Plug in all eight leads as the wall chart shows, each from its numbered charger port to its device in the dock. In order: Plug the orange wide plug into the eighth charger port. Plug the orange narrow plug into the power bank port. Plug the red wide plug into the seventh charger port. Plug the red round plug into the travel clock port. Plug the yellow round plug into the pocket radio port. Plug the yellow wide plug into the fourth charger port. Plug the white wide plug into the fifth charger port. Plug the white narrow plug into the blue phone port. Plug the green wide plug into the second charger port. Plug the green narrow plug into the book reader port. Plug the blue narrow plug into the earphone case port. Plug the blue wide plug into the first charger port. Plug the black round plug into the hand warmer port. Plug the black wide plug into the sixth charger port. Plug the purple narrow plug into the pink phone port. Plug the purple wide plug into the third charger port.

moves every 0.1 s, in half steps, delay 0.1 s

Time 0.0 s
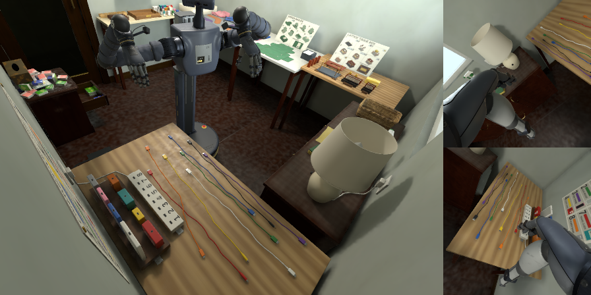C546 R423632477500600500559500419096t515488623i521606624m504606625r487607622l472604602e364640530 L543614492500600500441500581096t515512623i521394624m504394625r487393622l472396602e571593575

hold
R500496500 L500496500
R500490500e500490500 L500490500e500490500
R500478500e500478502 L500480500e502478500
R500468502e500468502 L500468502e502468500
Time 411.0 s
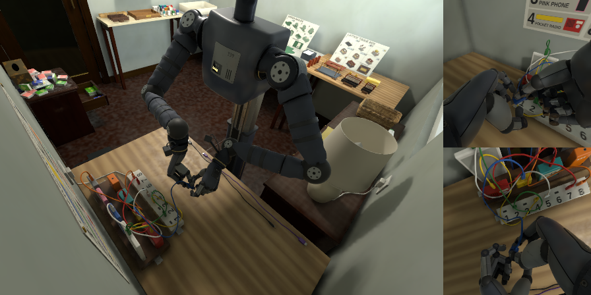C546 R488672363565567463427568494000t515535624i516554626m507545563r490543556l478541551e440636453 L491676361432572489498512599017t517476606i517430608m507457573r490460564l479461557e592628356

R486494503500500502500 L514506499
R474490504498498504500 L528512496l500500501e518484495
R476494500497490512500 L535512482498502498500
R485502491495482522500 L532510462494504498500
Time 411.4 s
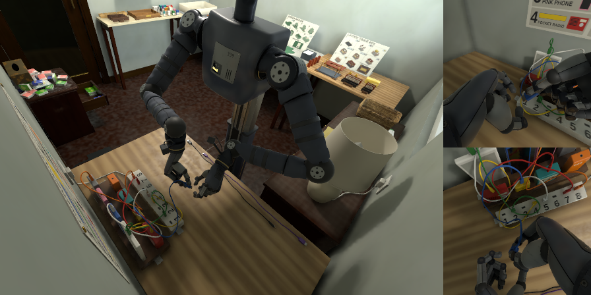C546 R485671363564568464425566492000t515535624i516554626m507545563r490543556l478541551e439635453 L495678361432572489498512599018t517476606i517430608m507456574r490460566l479461559e594627356

R491508485494476526500 L527506450492506497500
R491512479492476529500e491478479 L522502444490506495500
R490514477492476529500 L520500443490506495500
R488514477492476529500 L518500443490508497500
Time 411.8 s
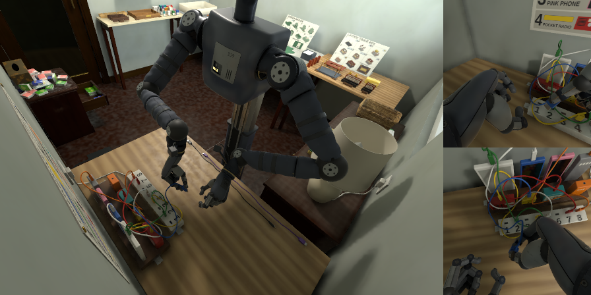C546 R482673360555578470416549476000t515535624i516554626m507545563r490543556l478541551e437632450 L500679350433574487502519598018t517476606i517430608m507456574r490460566l479461559e600619353

R491514479494476528500 L516498443490508497500
R490514477494476528500 L516498443488506497500
R490516477492476529500 L516498443490506497500
R490518477492478529500 L518500443490506495500e509468489
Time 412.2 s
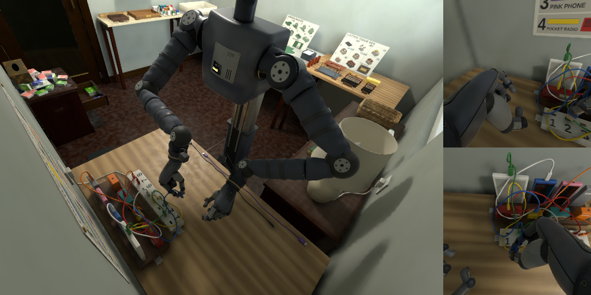C546 R479677355542587475414530458000t515535624i516554626m507545563r490543556l478541551e437628446 L504679338435574485508526596018t517476606i517430608m507456574r490460566l479461559e604612351

R486522469492478529500 L518500443490506495500e507470490
R479528459492476529500 L517500447490506497500
R479534455492476529500 L513500453492506497500
R481538457494478528500 L511498459492506497500
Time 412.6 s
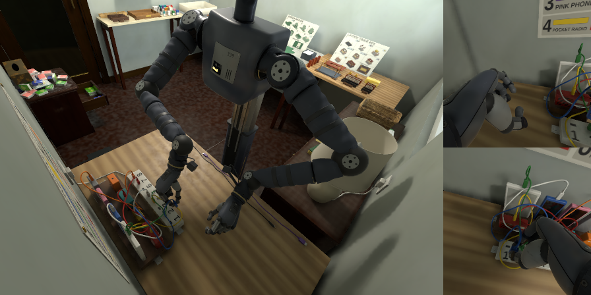C546 R476682347528593476419509442000t515535624i516554626m507545563r490543556l478541551e439626442 L508679326436575483513533594018t517476606i517430608m507456574r490460566l479461559e606606349

R484542467493482522500 L510498469
R489546479495488514500 L507500482496502498500
R493552490497494508500e530526502 L503500492
R498550498498496504500
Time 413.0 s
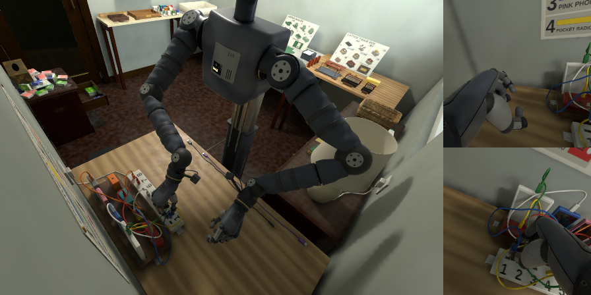C546 R472692341517595475426495433000t515535624i516554626m507545563r490543556l478541551e443626438 L510679320437576482517536592018t517476606i517430608m507456574r490460566l479461559e607604349

R500532502i502487495 L500498500
hold
hold
hold
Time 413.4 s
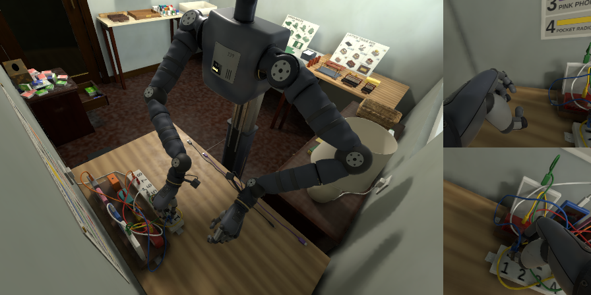C546 R472697341516595475427494432000t515535624i516554626m507545563r490543556l478541551e447629439 L510679320437576482517536592018t517476606i517430608m507456574r490460566l479461559e607604349

hold
hold
R502506500500504498500
R502510502500506496500
R502512502
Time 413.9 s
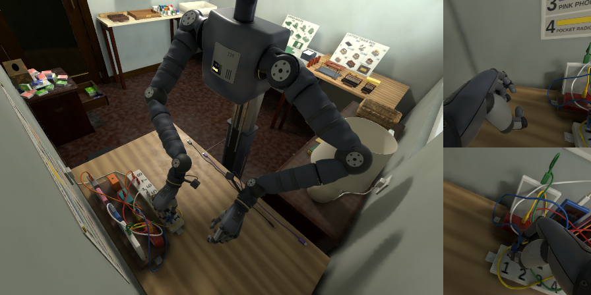C546 R472698341517595475426495433000t515535624i516554626m507545563r490543556l478541551e448630439 L510679320437576482517536592018t517476606i517430608m507456574r490460566l479461559e607604349

R502510502
R502510500
R500510500
R500510502
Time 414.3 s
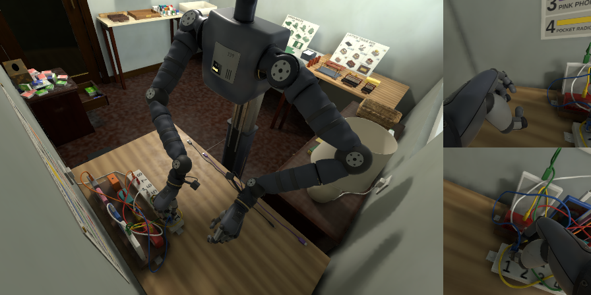C546 R472700341517595474425495434000t515535624i516554626m507545563r490543556l478541551e449631439 L510679320437576482517536592018t517476606i517430608m507456574r490460566l479461559e607604349

R500512502
hold
hold
hold
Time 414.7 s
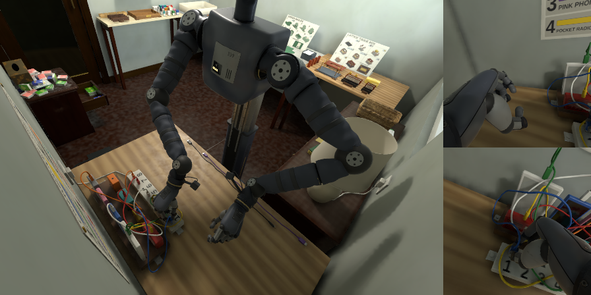C546 R472700341517595474425495434000t515535624i516554626m507545563r490543556l478541551e449631439 L510679320437576482517536592018t517476606i517430608m507456574r490460566l479461559e607604349

hold
hold
hold
hold
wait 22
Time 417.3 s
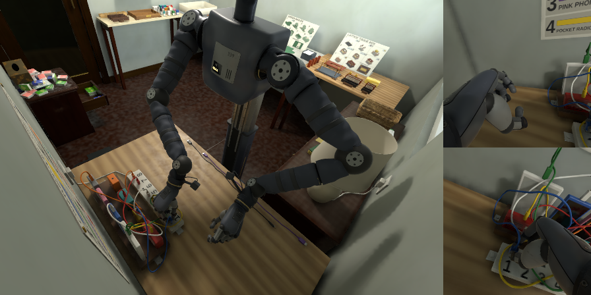C546 R472700341517595474425495434000t515535624i516554626m507545563r490543556l478541551e449631439 L510679320437576482517536592018t517476606i517430608m507456574r490460566l479461559e607604349

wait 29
Rt502518493i504480492m500500501r500500501
R500512504500494500500t503526489i505473487
R498516504500488500500t503526489i506472486
R498518504500496500500t503526489m500500499
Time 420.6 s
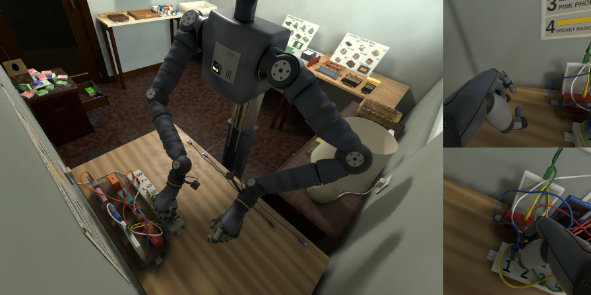C546 R472700341518595474427495432000t515536624i516553626m507545564r490543556l478541551e449631439 L510679320437576482517536592018t517476606i517430608m507456574r490460566l479461559e607604349

R500522504502510498500
R500524504502518498500
R500526506502518500500
R500528506502506500500
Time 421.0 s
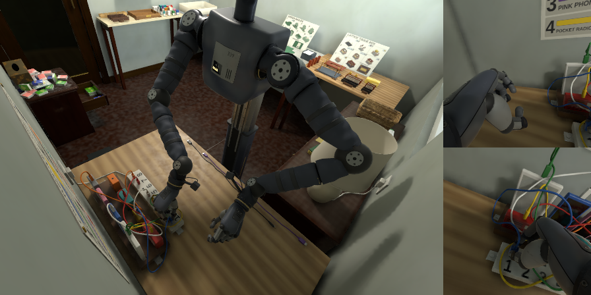C546 R472701341516595473423495436000t515536624i516553626m507545563r490543556l478541551e450632439 L510679320437576482517536592018t517476606i517430608m507456574r490460566l479461559e607604349

R498530506502492500500
hold
R500524506502496498500
hold
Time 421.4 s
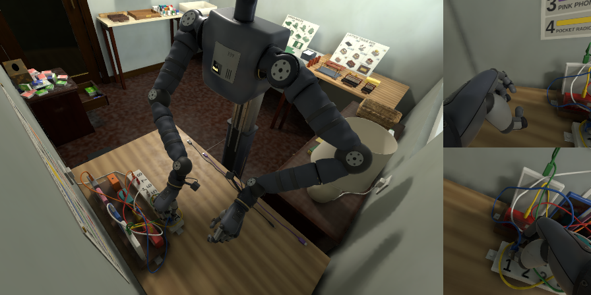C546 R472702341517595473425494434000t516536624i516553626m507545563r490544556l478541551e451632440 L510679320437576482517536592018t517476606i517430608m507456574r490460566l479461559e607604349

hold
R502514504r500499500 L514504501502504496500t501496500i500504500
R502506502t502518493i504481491m500500502r500499501l500499501 L528506506501506490500t501495500i500505500
R502504500t500502498i500500498m500499504r500498506l501499503 L543506511501510486500i501505500
